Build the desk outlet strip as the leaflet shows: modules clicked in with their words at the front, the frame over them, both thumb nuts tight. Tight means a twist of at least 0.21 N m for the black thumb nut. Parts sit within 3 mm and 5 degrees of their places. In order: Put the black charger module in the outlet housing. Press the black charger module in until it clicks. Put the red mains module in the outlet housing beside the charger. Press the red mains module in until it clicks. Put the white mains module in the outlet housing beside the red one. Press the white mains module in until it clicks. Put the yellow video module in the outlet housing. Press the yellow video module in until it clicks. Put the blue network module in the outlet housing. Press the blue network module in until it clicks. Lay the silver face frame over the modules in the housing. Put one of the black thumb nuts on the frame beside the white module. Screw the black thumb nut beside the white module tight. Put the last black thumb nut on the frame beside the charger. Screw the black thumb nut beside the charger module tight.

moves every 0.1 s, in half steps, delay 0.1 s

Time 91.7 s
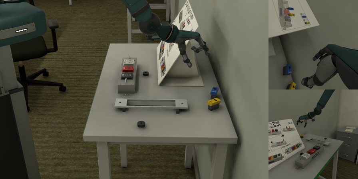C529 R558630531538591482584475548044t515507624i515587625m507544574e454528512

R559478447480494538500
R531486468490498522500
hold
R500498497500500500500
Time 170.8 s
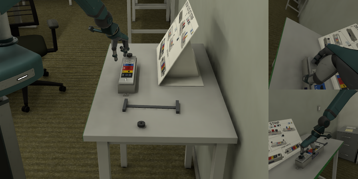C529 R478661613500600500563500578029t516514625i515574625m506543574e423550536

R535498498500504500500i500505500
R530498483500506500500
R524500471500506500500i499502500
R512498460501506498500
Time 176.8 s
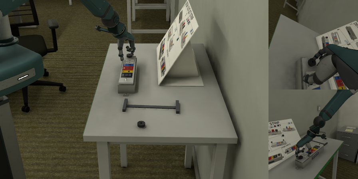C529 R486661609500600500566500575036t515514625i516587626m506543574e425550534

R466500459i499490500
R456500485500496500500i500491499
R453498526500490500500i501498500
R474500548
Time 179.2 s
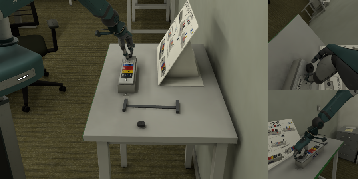C529 R488661616528595492530499595025t515519624i515575625m506543574e424555537

R498502499495480483500
R498500499498492493500
hold
hold
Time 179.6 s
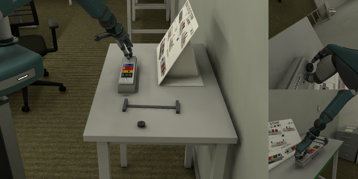C529 R488661615536593492521500598025t515519624i515574625m506543574e424554538

Rt500505500i500496500
hold
Rt500505500i500496500
Rt500504500i500496500
Rt500504500i500496500
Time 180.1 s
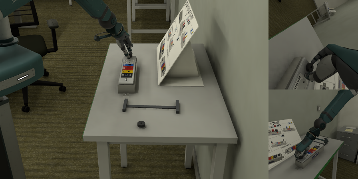C529 R488661615536593492522500598017t515525624i516570625m506543574e424554538

Rt500504500i500496500
Rt500504500i500496500
Rt500499500i500496500
Rt500508498i500493498m500500499
Rt501520494i502481494m500500497
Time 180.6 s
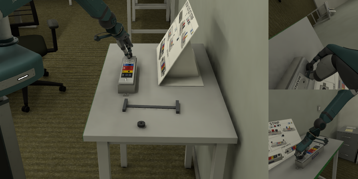C529 R488661615536593492522500598012t515528624i515566625m506543574e424554538

Rt503532487i505471487
Rt504534486i506469486m500500497
R500498500502502501500t504535485i506467485m500500497
R499498502502510507500t505537483i507465483m500500497
R502498501503518515500m500500497
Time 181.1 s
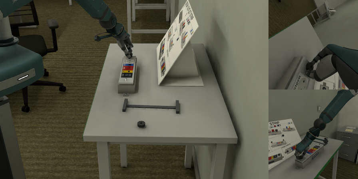C529 R488661615535593492523500597009t515530624i515564625m506544570e424555537

R502498501506524521500m500500497
R502498501508528522500m500500497
R502498501509530523500
R500496500511532522500m500500497
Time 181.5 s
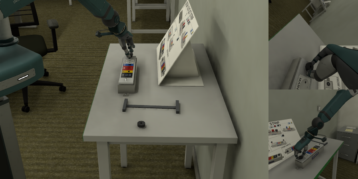C529 R488661615519598492541500591008t512530624i515563624m506544566e425556537

R501496498512532520500
R501498498512532520500t511537483i506468484m500501498
R501498498513532519500
R503498497515532517500
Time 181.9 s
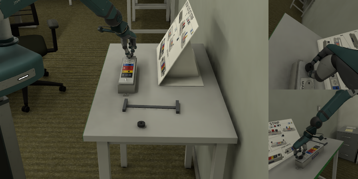C529 R489661615503600498561500579007t508531623i516562624m506544564e426557537

R501498496516534518500t515536483m500501499
R501498496517534517500
R501498496519532515500t518535483
R501498496519532515500
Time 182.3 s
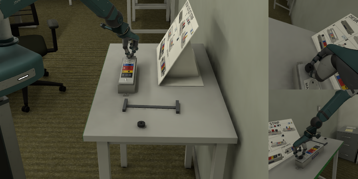C529 R489661615492599511578500563005t506533622i517562624m506545563e427555535

R500500497520532514500
R498500496523530513500t519534483
R498500496524530512500
R500502497524528512500t521534483i505468483
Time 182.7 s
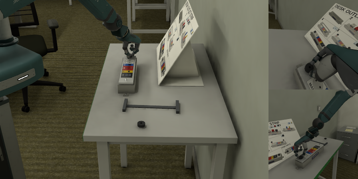C529 R489661614487595528590500544004t506534622i517562625m506545563e427554534

R500502497521524509500
R498502499518518507500
R498500506510510503500t512529486
Rt509527487i506470485
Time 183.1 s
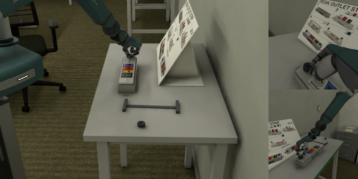C529 R489661612487590543596501529000t510541620i516557623m506545562e428553533

R493498515
R487498510t507514493
R496498499t508515492i506472484 B500500500
hold
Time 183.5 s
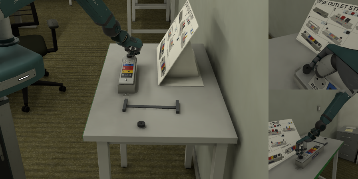C529 R490661613487589543596501528000t511554616i517554623m506545562e428553533

R495500503500500500500t509516492i506471484
hold
R492498501
Rt510517491i506472483
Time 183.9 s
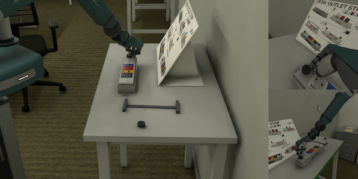C529 R491661613487589543596501527000t509554617i517551623m506546562e428554533

hold
Rt510517489
R497498500500500500500t509517489i507473484
Rt509516488
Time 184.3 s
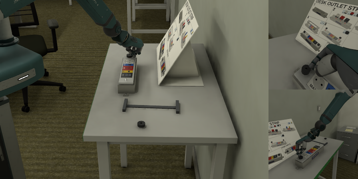C529 R492661613487589543596500527000t508555616i517549622m506546563e428554533

hold
Ri508476486
Rt508514489i508477486
R487498503t507510492i507481490m500499501
R479498506500498500500t504491501i504499500m500500502
R475498508500496500500t501472505i502521506m500497507
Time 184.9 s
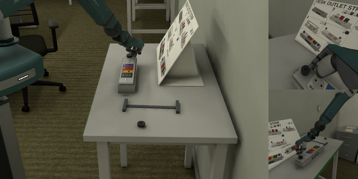C529 R492661613487589544596500527000t508554615i517549623m506545562e428553533

Rt502466505i502528506m500498510
R485502509t501471505i500525502m500499509
Rt504472507i498512500m500501506
Rt508478505i498502498
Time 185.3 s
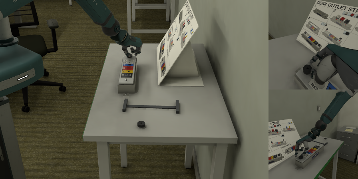C529 R489661614487589543596500529021t509524619i519577629m506543573e427553534

R501500498t505494503i498498499
Rt503502501i498498498
hold
Rt500505500
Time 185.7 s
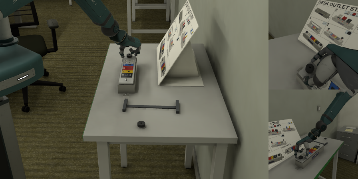C529 R489661614487589543596500529030t514515623i517576627m506544574e427553534

Ri499500500
R500498500495494496500t500502501
R499498504484482492500t501501501i499499499
R498496506474470487500
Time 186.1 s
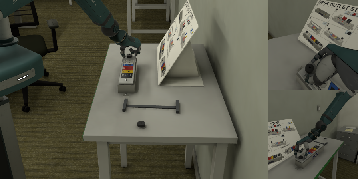C529 R489661614487591540595500532027t515518624i516576626m506544574e427554534

R498496506469462485500
R499496507468458482500
R497498507471456479500
R495498506474454479500
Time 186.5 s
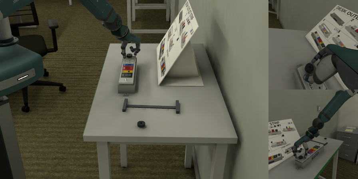C529 R489661615491598515582499558026t515518624i515575625m506544574e427555535

R495498506475454477500
R493500505477454474500
R495500503480454474500
R493500502483454470500
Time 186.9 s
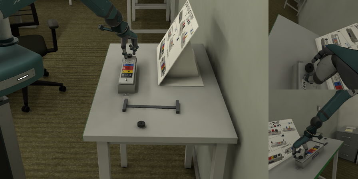C529 R488661615507600497557499582026t515518624i515575625m506544574e425556537

R492500501485454467500
R492502501488460470500
R494502501489468476500
R497500500493478484500
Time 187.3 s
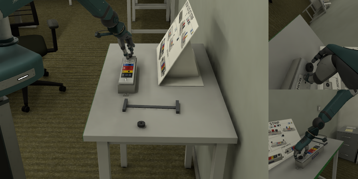C529 R488661615531595492528499596026t515518624i515575625m506544574e424555537

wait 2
R500500500500500500500
hold
Rt500504500i500496500
R498498499
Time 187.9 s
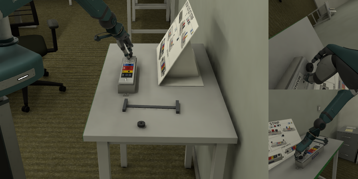C529 R488661615536593492521500598026t515518624i515575625m506544574e424554538

Rt500504500i500496500
Rt500504500i500496500
Ri500496500
Rt500503500i500496500
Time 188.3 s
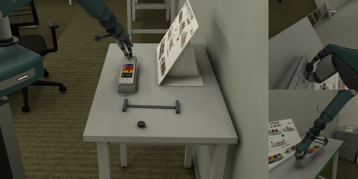C529 R488661615536593492521500598018t515523624i515570625m506544574e424554538

Rt500503500i500496500
Rt500504500i500496500
Ri500496500
R500500500t500504500i500501500
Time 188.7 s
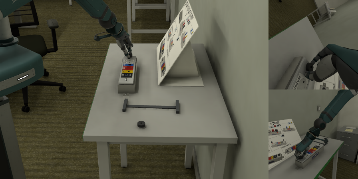C529 R488661615536593492521500598013t516527624i515566625m506544574e424554538

Rt500505499i501494499
Rt501520494i503479493m500500497
Rt503533486i505466485
Rt504536483i506464481m500500497
R499498502502504504500t504537482i506464481m500500497
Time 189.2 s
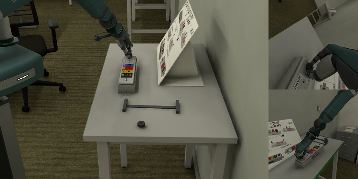C529 R488661615536593492521500598009t516530624i517564625m506544572e424554538

R497498503504512511500t504537483i506464481m500500497
R499498504506518515500m500500497
R500498503508524519500m500500497
R502498504508528522500
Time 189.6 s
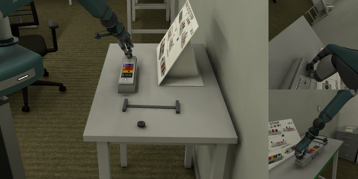C529 R487661616525596492533499594009t512529624i515563625m507544568e424555538

R503498503509530523500t509538482i507465482m500500497
R504496501511530522500
R503498500510530519500t512538482m500500497
R503498500512530520500
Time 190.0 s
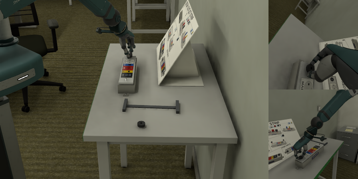C529 R487661616509600495553500585009t508529624i516562625m507544565e425556537

R504498498513532519500
R505498497515532517500t517538482i506467483m500501499
R504498495515532517500
R505498494516532515500
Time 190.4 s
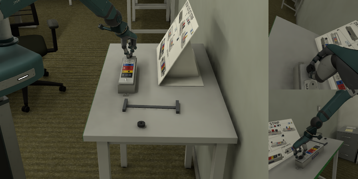C529 R488661616496600505571500570009t505530623i517562625m507545563e426556537

R505498494517532514500t520538482
R503500493519530515500
R503500493520530514500t522538482
R503500493518528512500
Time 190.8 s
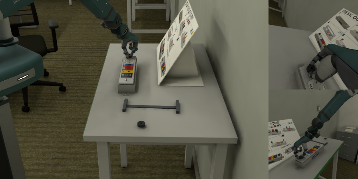C529 R488661616488597520585499553008t505530623i516562625m507545563e426555536

R502500494515524510500
R504500495512516507500t523538481
R503500497
hold
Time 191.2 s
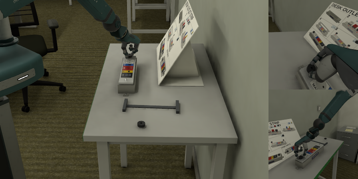C529 R488661616486595529590500543008t505531623i516563625m507545563e426554535

Rt524538481
hold
Rt514521494i502481493
Rt499500500i500499500
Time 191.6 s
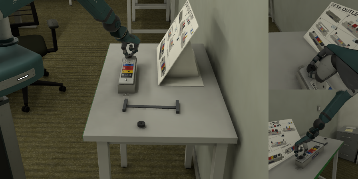C529 R488661616486595529590500543009t506531623i516563625m507545563e426554535

Rt500498500i500502500
Rt500496500i500504500
Rt505489500i500510499m500499503
Rt509487501i499513500m500499507
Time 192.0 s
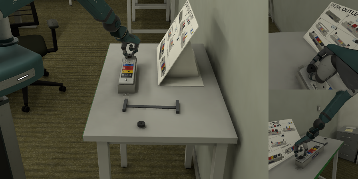C529 R488661616486595529590500543016t505525623i516568625m507545564e427554535

Rt510490501i499508500m500498507
Rt506497501i499502500m500500506
Rt503501501m500500505
hold
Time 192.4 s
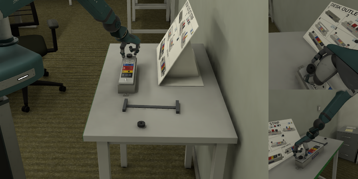C529 R488661615486595529590500543028t514517624i515576625m507544572e427554535

R500496500t501502500
R500488500
R498486499
hold
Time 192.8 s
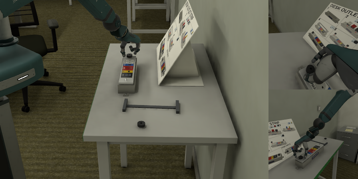C529 R488659615486595529590500543026t515519624i515575625m507544574e426553535

hold
hold
R505482465509506492500
R508468429520512485500
R511474398530516478500
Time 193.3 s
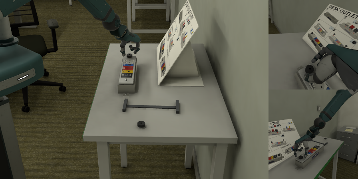C529 R489657611491593534591494540026t515519624i515575625m507544574e426546531

R513492379534520474500
R515502370533524475500
R515504370532526480500
R515504370527526486500
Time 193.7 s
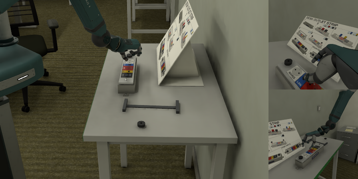C529 R492654586513582555593471521026t515519624i515575625m507544574e431542522

R517504372520526491500
R518504373516528500500
R518506373511528506500
R517506372506528515500
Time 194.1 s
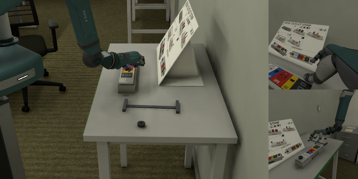C529 R496654560528573562594465498026t515519624i515575625m507544574e437542512

R514508372504530521500
R508512373503530525500
R505514370501532527500
R502516370501532527500
